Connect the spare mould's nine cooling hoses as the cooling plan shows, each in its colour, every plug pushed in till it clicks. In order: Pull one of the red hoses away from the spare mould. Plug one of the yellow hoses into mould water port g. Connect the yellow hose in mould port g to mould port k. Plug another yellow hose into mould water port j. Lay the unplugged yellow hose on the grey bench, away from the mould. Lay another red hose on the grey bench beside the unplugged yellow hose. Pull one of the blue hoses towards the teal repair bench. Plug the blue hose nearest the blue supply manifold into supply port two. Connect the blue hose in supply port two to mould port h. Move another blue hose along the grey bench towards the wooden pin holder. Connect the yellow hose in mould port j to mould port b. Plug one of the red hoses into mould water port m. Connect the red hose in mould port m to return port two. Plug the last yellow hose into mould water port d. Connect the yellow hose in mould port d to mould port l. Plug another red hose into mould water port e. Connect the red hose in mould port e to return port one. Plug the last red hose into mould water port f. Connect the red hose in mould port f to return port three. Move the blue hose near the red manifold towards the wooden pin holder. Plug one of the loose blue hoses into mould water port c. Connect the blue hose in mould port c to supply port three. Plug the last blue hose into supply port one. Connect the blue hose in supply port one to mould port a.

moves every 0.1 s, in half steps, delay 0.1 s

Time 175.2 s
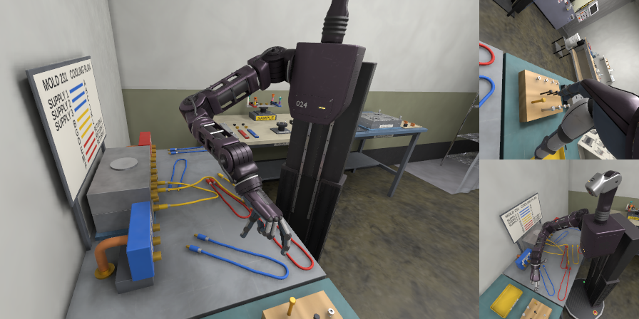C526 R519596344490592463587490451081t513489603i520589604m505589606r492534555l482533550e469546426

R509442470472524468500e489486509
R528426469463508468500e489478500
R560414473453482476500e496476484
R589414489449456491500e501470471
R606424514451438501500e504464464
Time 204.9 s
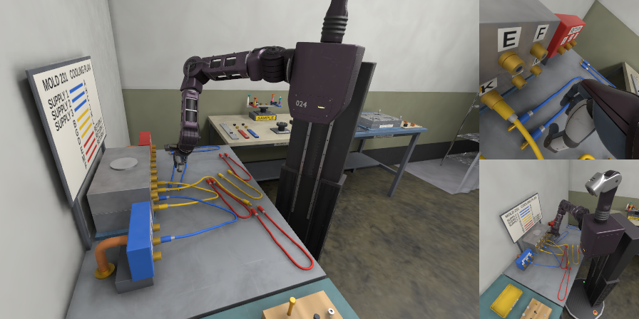C526 R440623469493599487457508590019t514517590i514560592m505537562r492534555l482533550e461522488

R492498620507516497500t500499500
R492498620506516498500t500501499i501494498m500500499r500500499l501500499
R494498620506516498500t501503500i500499500m499500500r499500500l501500500
R495500617505516496500t500502499i500498499m499500500r499500500
R493504613505516496500t501507498i501495498m500500498r500500499l500500499
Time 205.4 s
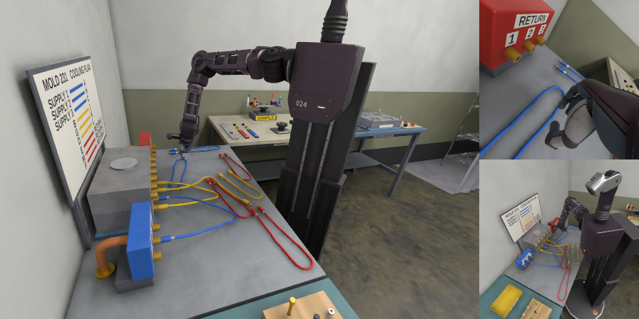C526 R437623502494600493471505596013t514520590i515554591m505537562r492534555l482533550e467517499

R491514603507514497500t500502500i499501500m501500500r501500500l500500501
R493528587506512498500i499503501
R496534562506510498500r500500501l500500501e494544474
R498532538
R504520520t500499500
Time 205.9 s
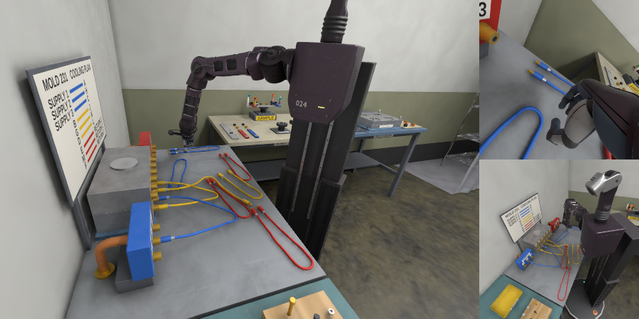C526 R435628527497600498483502599011t514523590i514556591m506537562r492534555l482533551e466522497

R502506504503502501500
hold
R502498495500500500500
hold
R501500497
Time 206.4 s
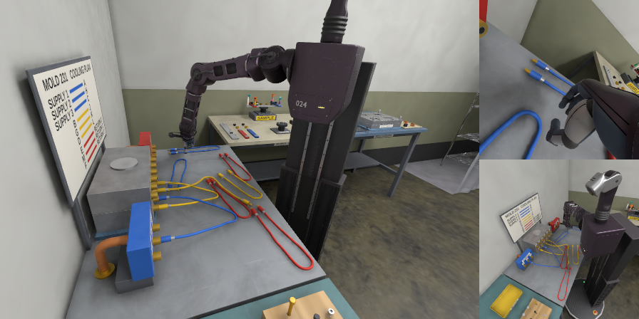C526 R436631530497600499484500599012t514522590i514557591m506537562r492534556l482533550e466526495

R497508499500496500500
R491518499500492500500
R480528500500488500500
R474536496500484500500
R481538495501486502500
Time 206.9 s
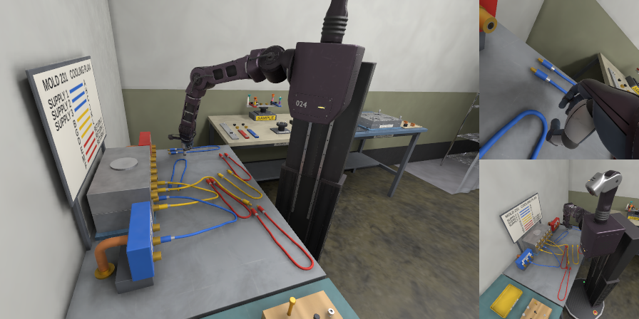C526 R433635531497600499479501598012t514522590i514557591m506537562r492534556l482533550e466531493

R491534495
R498526496
R501516497
R502508499
hold
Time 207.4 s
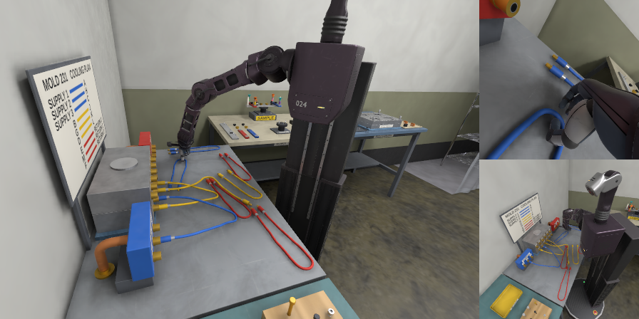C526 R430644530497600499473500596012t514522590i514557591m506537562r492534556l482533550e468542489

hold
hold
Ri500500501
R503498497
hold
R502498495
hold
R503498497
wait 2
Ri500501500
Rt500505500i500495500
hold
